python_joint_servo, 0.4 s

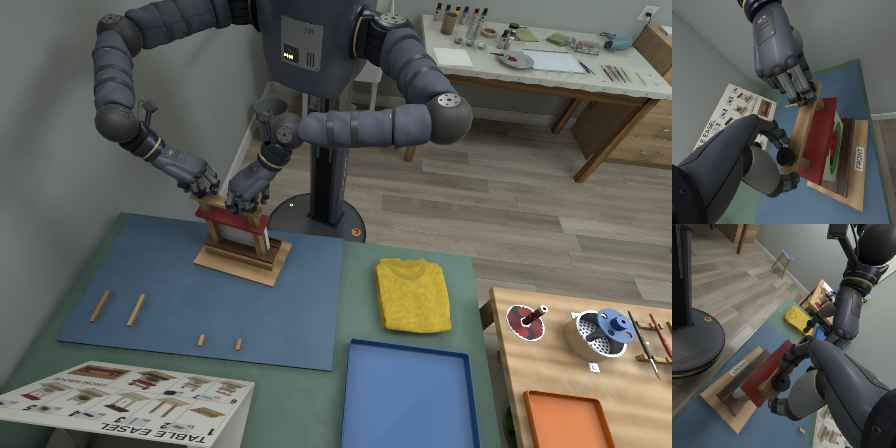R joints 85 28 -92 75 123 -73 -75, 537 -61 297, 0 0 -100, -42 91 0, 45, tips 15 17 125, 24 77 125, 6 76 126, -10 40 66, -21 39 59. L joints 92 43 -103 114 61 -50 46, 516 79 294, -1 0 -100, -80 60 1, 44, tips 15 -17 124, 24 -76 125, 6 -76 126, -10 -41 66, -21 -39 59. Torso joints 786. Base. Camera 920 458 922, -57 -22 -80, -43 90 6
right.servo_j([1.490, 0.487, -1.609, 1.304, 2.145, -1.266, -1.307])
right.gripper.move(0.045)
right.move_thumb(0.015, 0.017, 0.125)
right.move_index(0.024, 0.077, 0.125)
right.move_middle(0.006, 0.076, 0.126)
right.move_ring(-0.010, 0.040, 0.066)
right.move_little(-0.021, 0.039, 0.059)
left.servo_j([1.600, 0.747, -1.789, 1.987, 1.061, -0.881, 0.799])
left.gripper.move(0.044)
left.move_thumb(0.015, -0.017, 0.124)
left.move_index(0.024, -0.076, 0.125)
left.move_middle(0.006, -0.076, 0.126)
left.move_ring(-0.010, -0.041, 0.066)
left.move_little(-0.021, -0.039, 0.059)
torso.move(0.786)
base.move(0.000, 0.000, 0.000)

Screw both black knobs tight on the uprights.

right.servo_j([1.494, 0.202, -1.616, 0.930, 2.112, -1.784, -2.033])
right.move_index(0.024, 0.077, 0.126)
left.servo_j([1.523, 0.549, -1.704, 2.009, 0.823, -1.507, 1.700])
left.move_middle(0.006, -0.077, 0.126)
left.move_little(-0.021, -0.039, 0.060)
